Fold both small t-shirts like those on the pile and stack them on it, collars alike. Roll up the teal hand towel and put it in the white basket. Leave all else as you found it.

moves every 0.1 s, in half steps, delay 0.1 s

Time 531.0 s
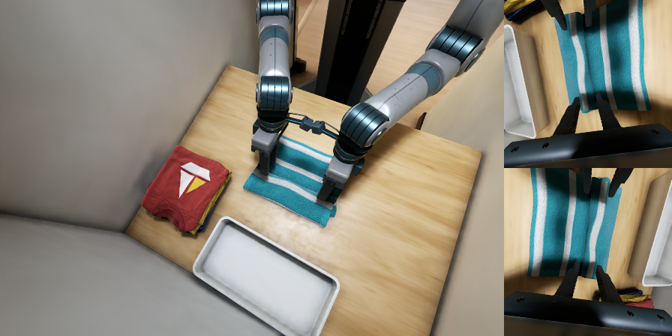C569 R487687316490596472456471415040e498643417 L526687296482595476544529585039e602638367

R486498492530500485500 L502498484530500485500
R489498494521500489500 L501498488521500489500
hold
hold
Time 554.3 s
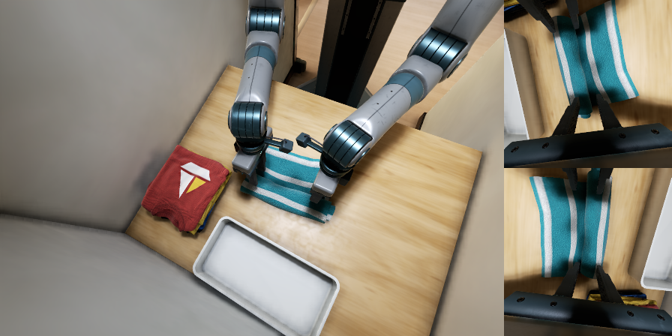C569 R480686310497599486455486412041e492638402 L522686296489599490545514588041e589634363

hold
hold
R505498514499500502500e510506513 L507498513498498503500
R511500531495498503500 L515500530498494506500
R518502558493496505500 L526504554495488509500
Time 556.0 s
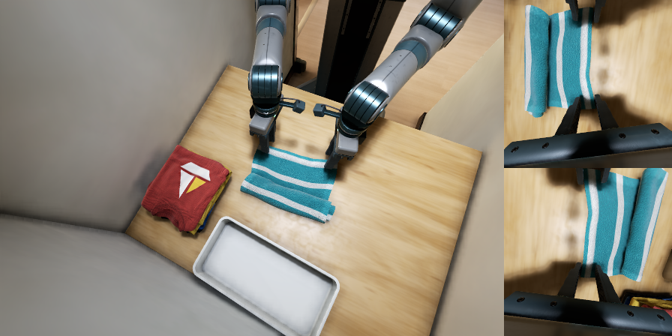C569 R488695338496599484460484410035e497645432 L534695323485598489518514597035e600643392

R502532504505500497500 L502530504505496497500
R502526504 L502526504
R500520503503500500494 L502518501503498500494
R500512500 L503512500
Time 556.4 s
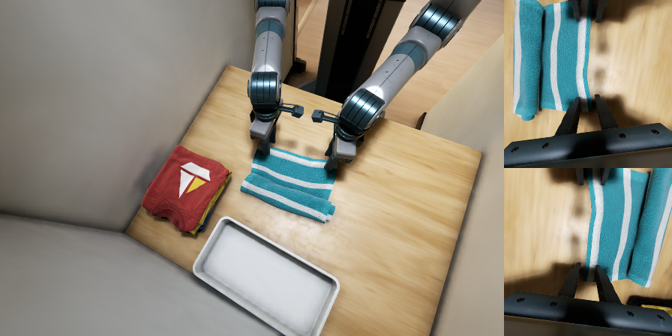C569 R488700339498599487460487409035e497644431 L534700324487599492516510598035e599643392

R500506497502500501495 L501506496502500501496
R498506496
R496506489500500500494 L501506493501500498494
L500504490
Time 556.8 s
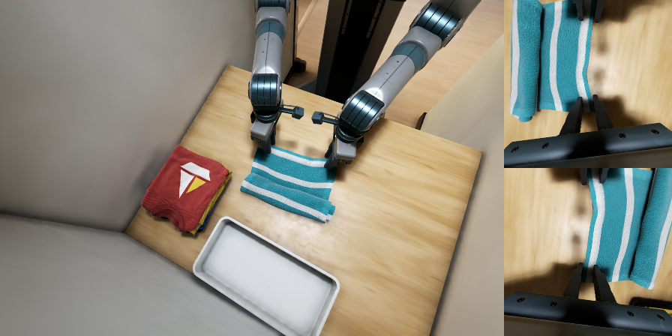C569 R488701339497599488460488409024e497644430 L534701324486599493516509598025e599643391

R496504489497500500495 L500504490498500499494
R496504489497500500500 L500504490
R495504491497500500494 L501504493500500500494
R496504492 L501504493
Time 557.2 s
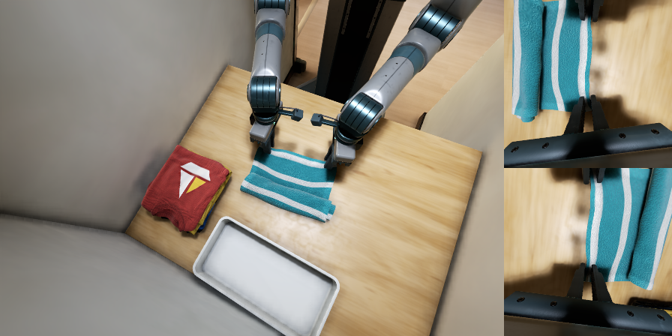C569 R488701338498599489459489409016e496644429 L534701323487599493516509598015e598643390

R497504495500500500496 L501506493500500500497
R497504495 L501506493
R498506493500500500500 L501506493
R498506493 L500506490
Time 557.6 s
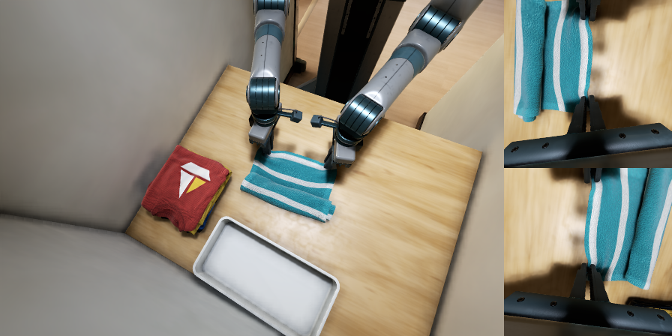C569 R487701336497599488459488409009e496644428 L534701322487599493516509598008e598642389

R498506493
L501506493
hold
hold
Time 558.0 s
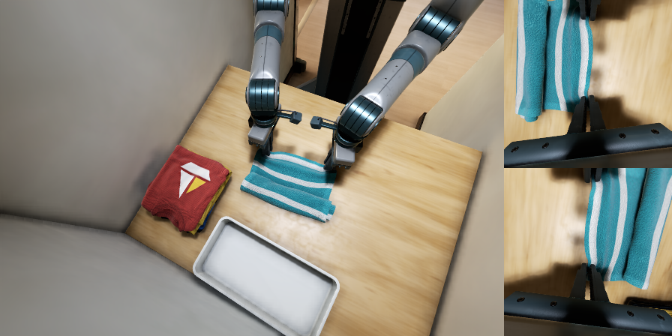C569 R487701335497599488459488409009e496644427 L533701320487599493516509598008e598642388

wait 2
R498498496497500500500 L501498496497502500500
R497490490496500502500 L499488489496504502500
R494476482493500502500 L496474479492506501500
R491464475491500505500e502500491 L492458468489508501500e497498485
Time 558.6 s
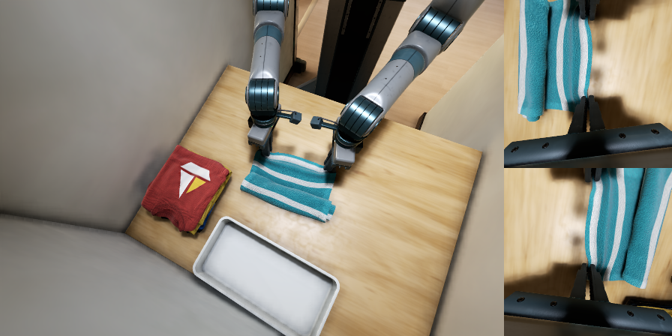C569 R487700335497599487459487410008e495644427 L533700320487599492517510598007e598642388

R491452470488500506495e501498486 L490444461486512502495e494496478
R489446466488500506500e500498480 L488436457485514503500
R489444459488500506500 L485432450485514503500
R487444452488500506500 L485430445485516503500
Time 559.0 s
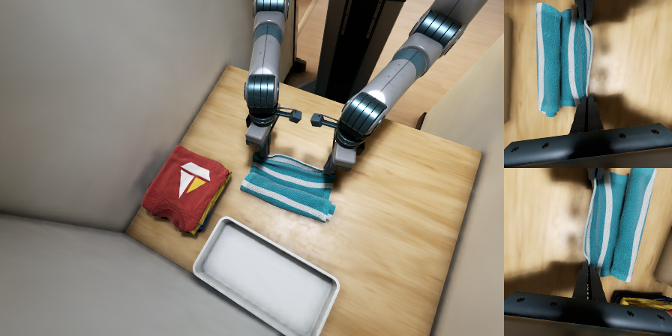C569 R485693330494598481460481410003e495644426 L531692313485598486522517596003e598642385

R485448445491500505500 L482432435488516503500
R483450441492500504500 L480434431489516501500
R481456440 L480444428493514499500
R481462440500500500500 L479454430498512496500
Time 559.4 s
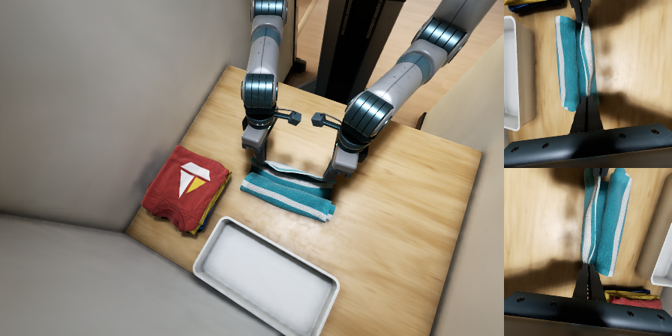C569 R482686321492597477461475411003e494643420 L528682304482597481530524592002e597640377

R482470442504500498500 L477464432504512495500
R481478447508500496500 L476474433507510495500
R481488452509500495500 L475488437509508495500
R482498455512500494500 L476500440511508493500
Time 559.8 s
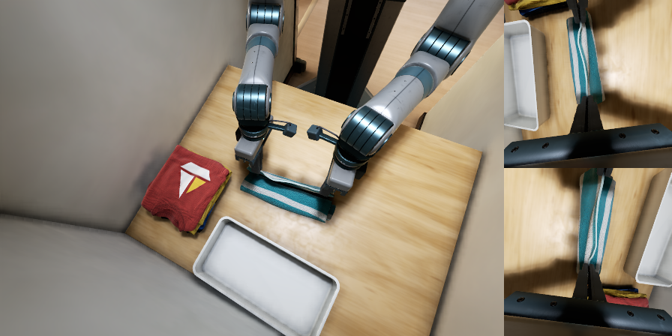C569 R479682312493598479460478411003e491640409 L525677293484597484536521591002e592636365

R484506462513500493500 L478512444513506493500
R484514465513500493500 L479522448513506493500
R486518469515500491500 L480530454515504491500
R488520473516500492500 L484534459515504491500
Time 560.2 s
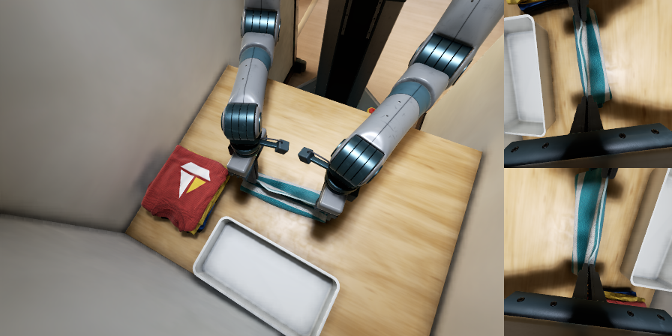C569 R477683306497599486460486410003e489636399 L521679284487599491539513591002e586629354

R491520475516500492500 L486534466513502493500
R492520478515502494500 L488536470513502493500
R492522481513502493500 L490538474513500493500
R495522483513500493500 L492540478513500493500
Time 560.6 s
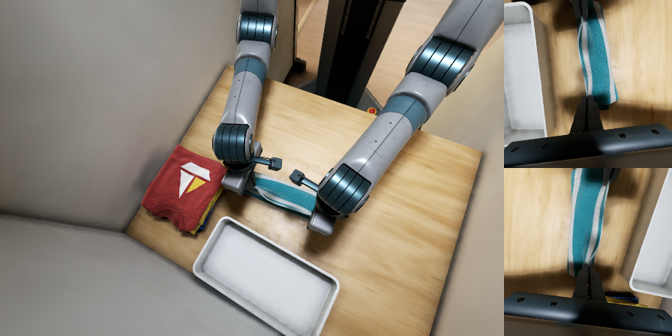C569 R475687302501600495459495409003e487632390 L519685278492600499541504591002e581622345

R496518489511500493500 L492534484512500494500
R497514490509500495500 L495526491
L499514494
L501506498503500500500
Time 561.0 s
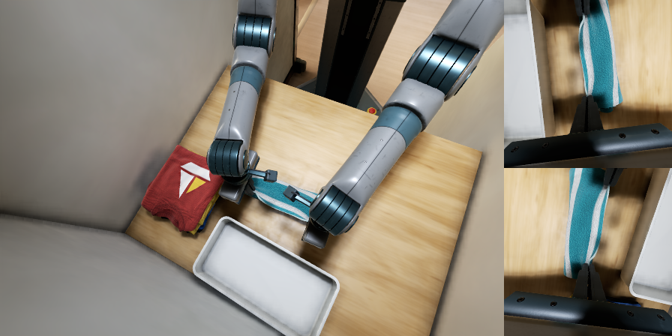C569 R474689300504600500459502409003e485628384 L517690276495600505541498591002e575614338

hold
hold
hold
hold
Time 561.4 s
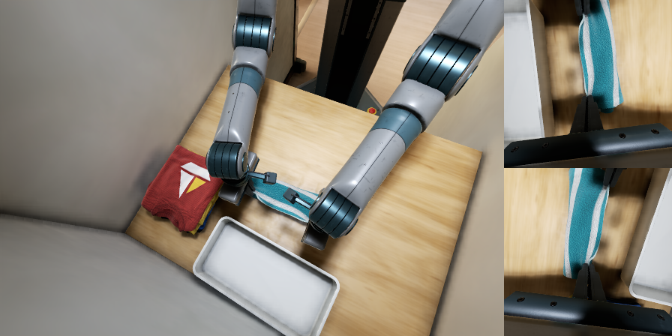C569 R474690300505600501459503409003e485627383 L517691275495600506541497591002e574612337

hold
hold
hold
L505496504
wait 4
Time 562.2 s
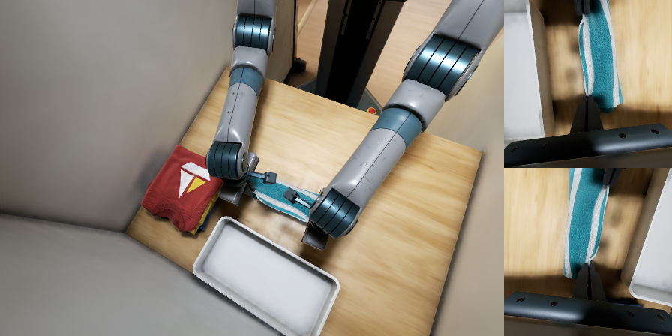C569 R474690300505600501459503409003e485627383 L517691275495600506541497591002e574613337

R500498500 L501498498
R498500496 L498498493497500500500
R496502489499500502500 L495500486493500502500
R494502485496500502500 L494500482491500505500
R495504483 L495502481491500505500
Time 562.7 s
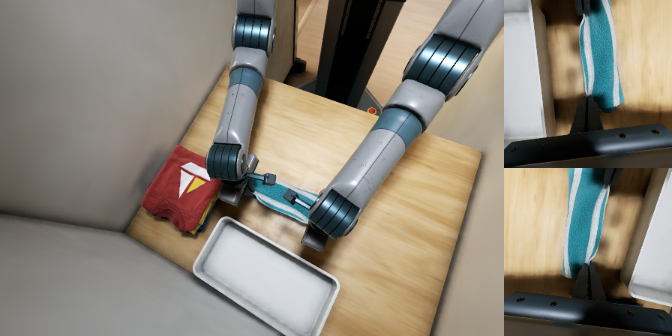C569 R473690299505600501459503409003e485627382 L517691274495600504541498591002e574612337

R495504483496500502500 L496504482492500504500
R497506485 L498510486
R497508488 L500518490
R497510490499500502500 L501522496
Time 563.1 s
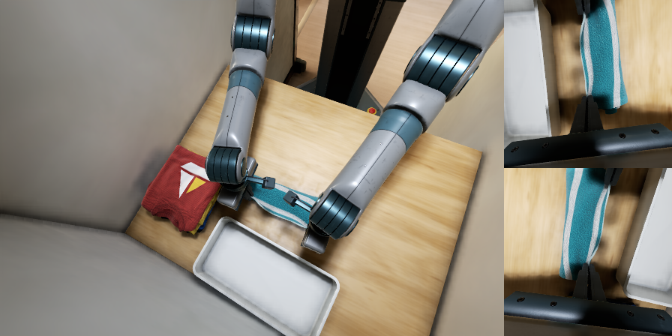C569 R472691296504600499459501409003e485626381 L516693271493600500541503591002e574612337

R499510494 L501522498
L502516501499500502500
hold
hold
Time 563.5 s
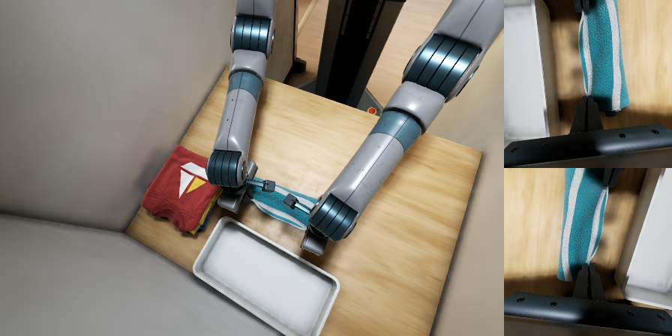C569 R472693295503600499459500409003e484625380 L516696270492600500541503591002e573611336

hold
hold
R502496504 L503492505
R504492508 L504486508
R505488514497500500500e510508510 L507478513
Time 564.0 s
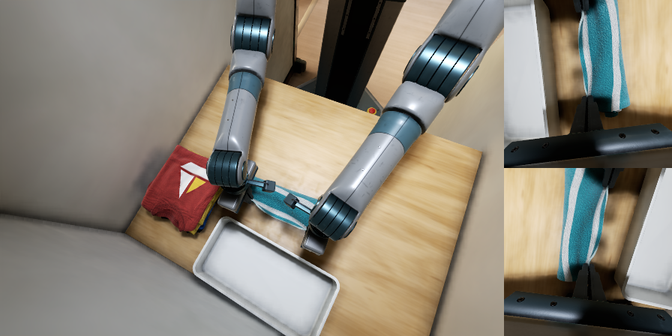C569 R472693295503600498459500409003e485625380 L516696270492600500541503591002e574611336

R508484519 L509474517
R512486524496500502500 L512474524
R515486527495500503500 L515478530499500502500
R517488531493500505500 L518480535496500502500
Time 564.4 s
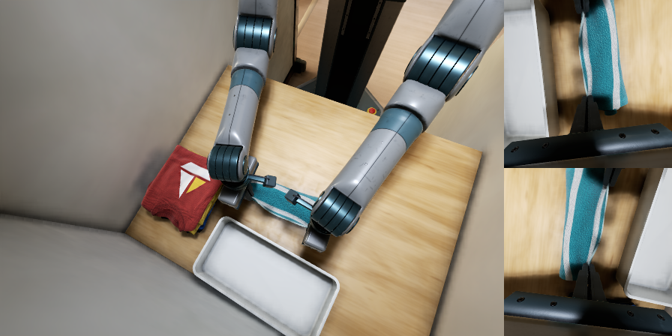C569 R473691297503600497459498409003e486628383 L517693272492600500541504591002e576614338

R517486531491500505500 L520480539495500503500e528546545
R515482532489500507500 L520474539492500504500
R515476530488500506500 L519466538489500504500
R515468527487500507500 L520456533485500506500
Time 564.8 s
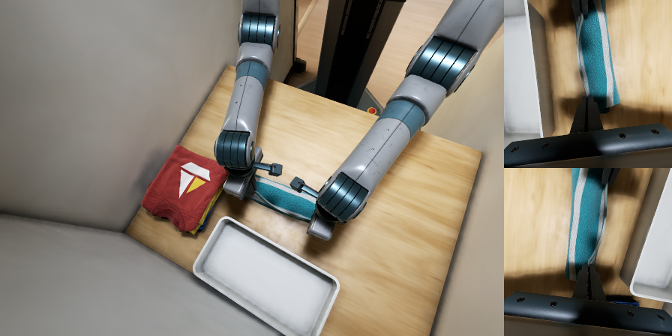C569 R475690300500600493459494409003e488632390 L519691277491600498541506591002e581622345

R513462523484500508500 L518448532484502508500
R511458519484500508500 L515442527484502508500
R507458513484500508500 L513442523485500509500
R505460509487500507500 L508442516487500507500
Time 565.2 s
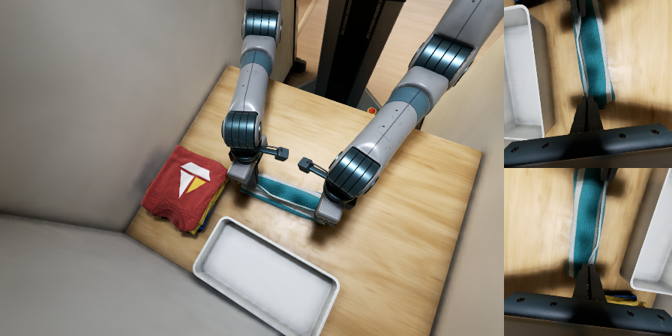C569 R477686304497599486459486410003e490636398 L521684282487599490540514590002e586629353

R502462504487500507500 L504446508488500506500
R502466501488500506500 L502450504489500507500
R500468500491500505500 L502452501491500505500
R501472498492500504500 L502460501492500504500
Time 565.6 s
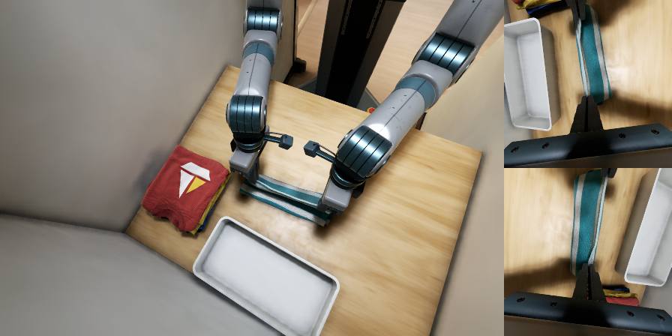C569 R477679306493597478460477411003e490637402 L522675284483597482540523589002e590631356

R500476500495500503500 L502468501493500502500
R500484500495500503500 L502480501496500502500
hold
hold
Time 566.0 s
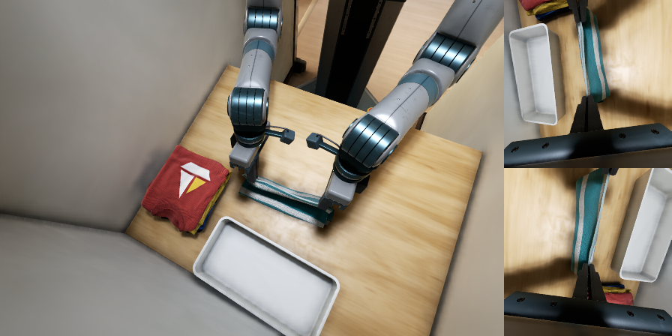C569 R477675305491596475461473412003e490638403 L523670284482596479539527588002e590632357

hold
hold
L500492500
R501498498 L500486497
R501496496 L497480490
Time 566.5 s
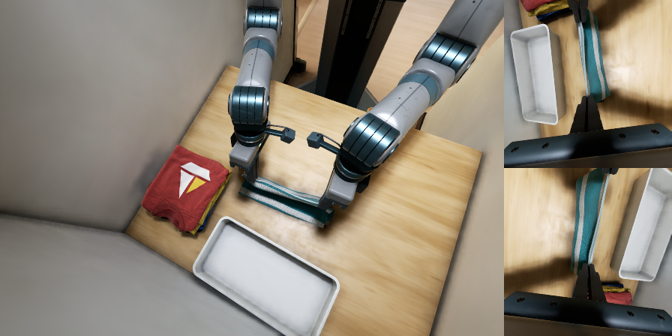C569 R477675305490596474461472412003e490638403 L523669284481596479539527588002e591632357

R499496492 L497480485
R495502486 L491490475
R490508480500500500500 L486504466e478480476
R485516473501500498500 L478520457500500500500e472476471
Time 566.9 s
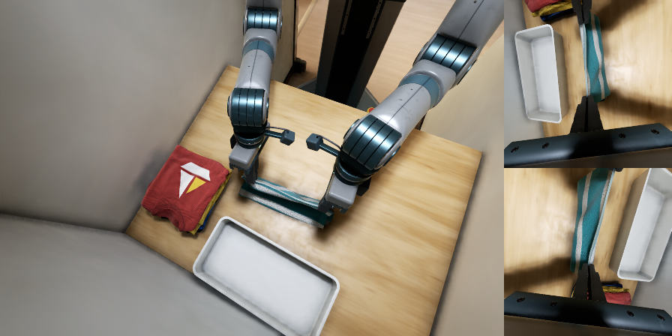C569 R477675304490596474461472412003e490638402 L522667281481596479539527588002e589630355

R482522468 L474532452501500498500
R482528468504500498500 L474538452501500498500
R483528469 L477544454501500498500
R488530473504500498500 L482544461
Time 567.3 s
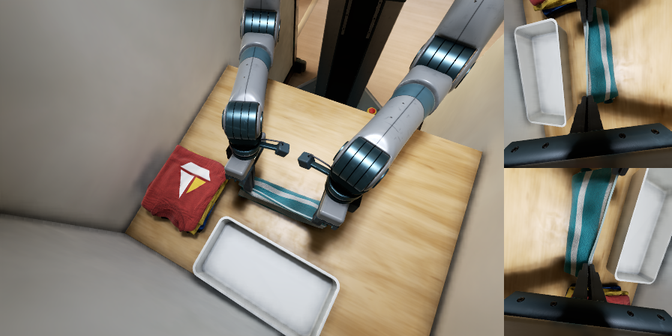C569 R474679299492597476460474412003e488636398 L518672274483596480540525588002e585626350

R490530477504500498500 L484546465503500500500
R492528481505500497500 L488546473
R493528487508500496500 L487544477503500500500
R496526489508500496500 L492544484504500498500
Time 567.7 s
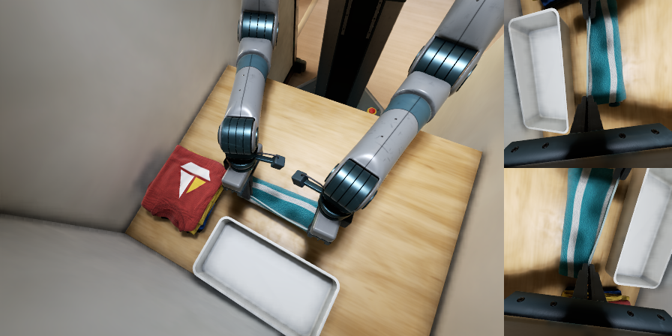C569 R472684295493597479460478411003e487634393 L515679268483597482540523589002e582623345

R496524492508500496500 L494542488504500498500
R497526495508500496500 L498546493505500497500
R498526496508500496500 L500548497505500497500
R498524496 L501546498505500497500
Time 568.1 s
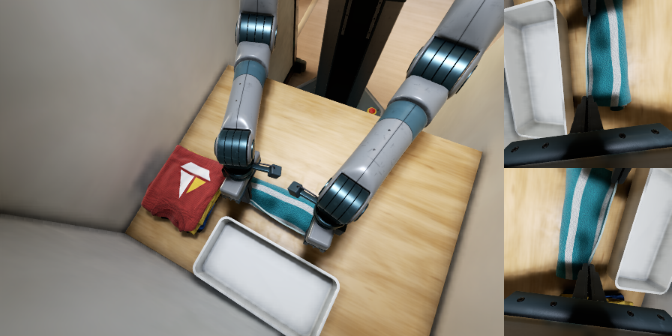C569 R471688293495598483460483410003e486631390 L514687266484598485540520589002e580619342

R500520497505500497500 L502538501
L503526502504500498500
hold
hold
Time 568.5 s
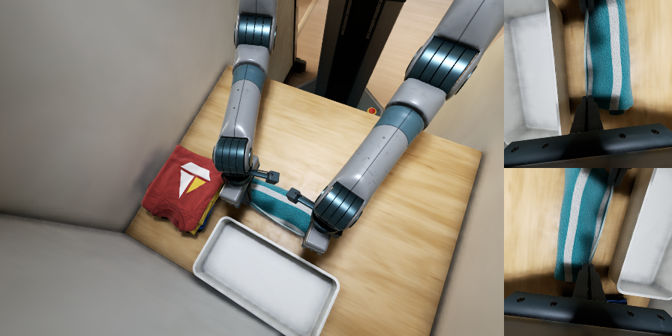C569 R471692293497599486459486410003e486630387 L514693266486598487540518590002e578617340

hold
hold
R502500501500500500510 L502498504500500500510
R500500500500500500513 L503502505498500499514
R498502499 L504504508
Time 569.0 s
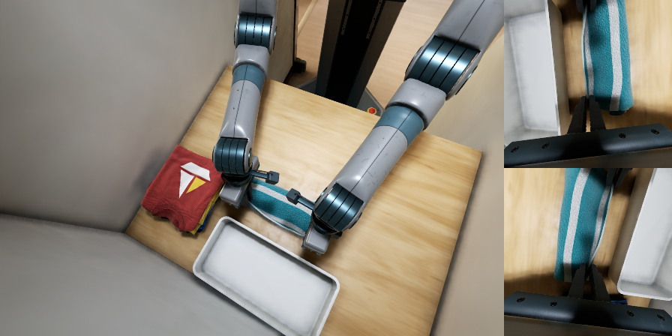C569 R471692293497599486459486410016e486630387 L514693266486598488540517590017e577616340

R498500496
R495498491 L503498505498500499500
R492494484 L503494502
R490490480 L502490501
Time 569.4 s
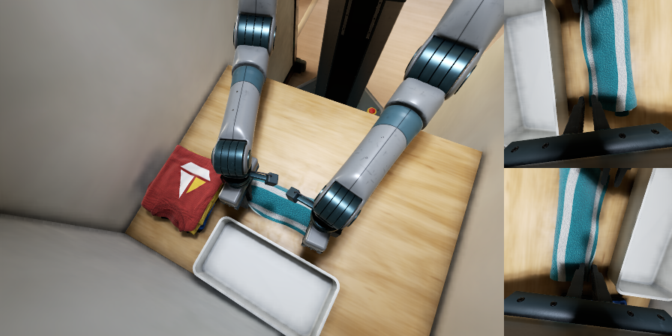C569 R470692292497599486459486410016e485629386 L514694267487598487540517590016e578617341

R490486480500500500505 L502484501500500500504
R494474488 L503472505501500498500
R501462498500500500509e504494488 L507460511501500498510
R507454511 L509452517
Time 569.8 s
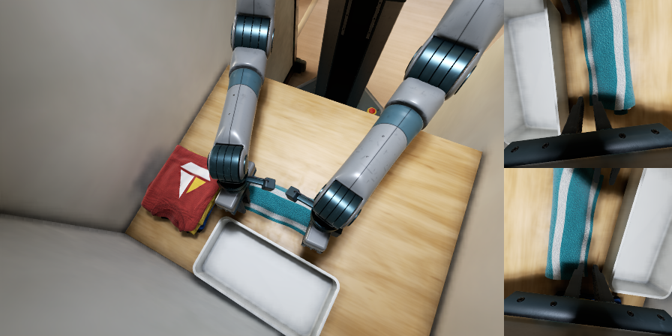C569 R469690289497599486460486410030e484627383 L514691267487598487540517590030e578617341

R511452519500500500516 L513452525503500500516
R514464524 L514462531504500498500
R519478528503500500524 L513474535505500497523
R524488531 L511484541507500495500
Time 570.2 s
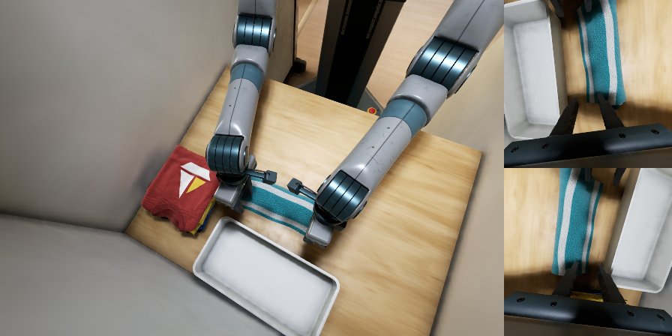C569 R470684291497599486460486410046e485628384 L516685270488599488541516590046e580620343

R530494533504500498521 L509490547508500496521
R534496534505500497500 L506492551508500496500
R534496534507500498509 L505494549507500498509
R529496528 L504494541505500497500
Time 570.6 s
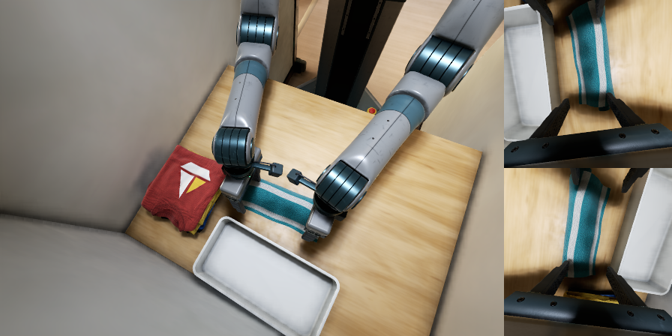C569 R475683296498599488459488409100e487630387 L517683277490599492541512591100e580622346

R524498521504500498500 L503496532
R515498514 L502496520504500498500
L501498511
hold
